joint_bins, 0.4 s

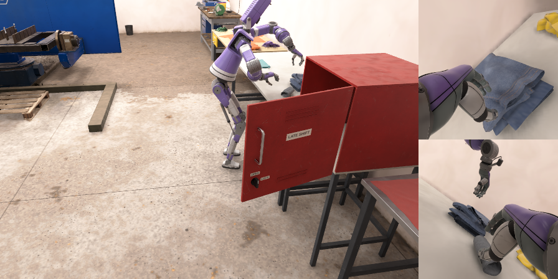R joints 79 69 -125 140 -65 -58 112, 334 -112 907, 55 32 -77, 67 38 64, 41, tips 15 19 124, 21 75 125, 4 75 125, -13 76 122. L joints 124 42 -109 112 55 -67 83, 539 122 1002, 0 0 -100, -100 -5 0, 41, tips 15 -19 124, 21 -75 125, 4 -75 125, -13 -76 122. Torso joints 459. Base. Camera 147 -2618 1742, -13 86 -50, 99 14 0

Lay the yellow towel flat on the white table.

128 128 128 128 128 128 128 109 128 128 128 128 128 128 128 128 128 128 128 128 128 128 128 128 128 128 128 110 128 128 128 128 128 128 128 128 128 128 128 128 128 134 106 126
